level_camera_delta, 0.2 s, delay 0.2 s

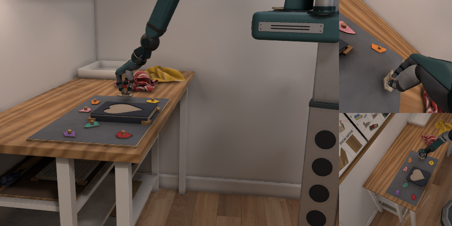R -181 359 1647, 2 100 2, -91 1 42, 1, tips 15 35 124, 16 58 125, 6 44 69. Camera 1207, 0 26 96, 100 -1 0

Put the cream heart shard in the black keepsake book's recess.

R498492495521447472499t501503499i501497499m500500500
